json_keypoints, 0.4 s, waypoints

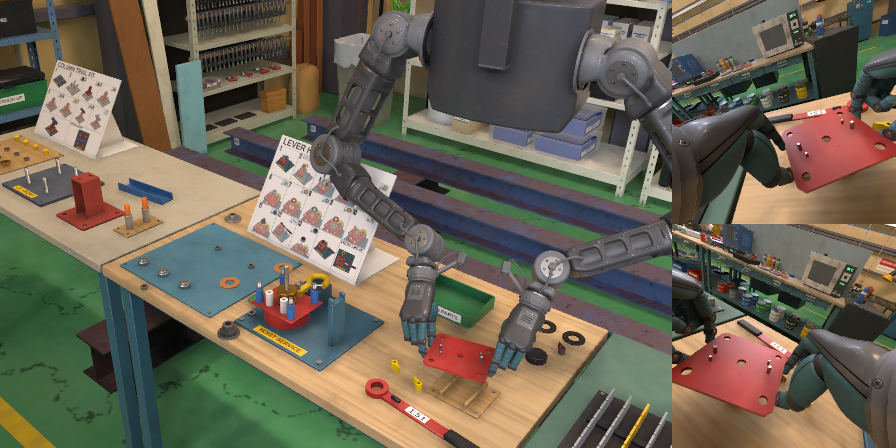R 381 23 59, 9 29 -95, 99 6 12, 17, tips 13 25 124, 14 70 125, 7 43 74, -10 40 66. L 365 162 62, 14 -26 -96, -99 -13 -11, 17, tips 13 -25 124, 14 -70 126, 6 -43 74, -10 -40 66. Base. Camera 1477 423 947, -77 -44 -46, -51 86 2
{"right": {"points": [369.3, -11.0, 172.9, 362.3, 22.4, 56.4, 398.8, 24.6, 60.7], "thumb": [12.7, 24.8, 124.0], "index": [14.4, 70.0, 125.3], "middle": [6.6, 43.3, 74.0], "ring": [-10.2, 40.2, 66.3]}, "left": {"points": [348.8, 192.4, 176.3, 347.3, 159.1, 59.5, 383.7, 164.1, 63.5], "thumb": [12.6, -24.6, 123.9], "index": [14.3, -69.9, 125.6], "middle": [6.4, -43.4, 73.9], "ring": [-10.0, -40.2, 66.0]}, "base": [0.0, 0.0, 0.000]}

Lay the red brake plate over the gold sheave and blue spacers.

{"right": {"points": [371.2, -35.0, 236.3, 366.2, 0.4, 120.4, 402.4, 0.2, 124.5], "thumb": [22.9, 23.8, 125.0], "index": [16.3, 68.8, 125.3], "middle": [6.5, 43.2, 74.0], "ring": [-10.2, 40.2, 66.4]}, "left": {"points": [366.8, 155.9, 239.0, 362.9, 121.1, 122.8, 399.1, 123.0, 126.7], "thumb": [22.5, -24.5, 124.3], "index": [16.3, -68.8, 125.6], "middle": [6.3, -43.5, 73.4], "ring": [-10.0, -40.2, 66.1]}}
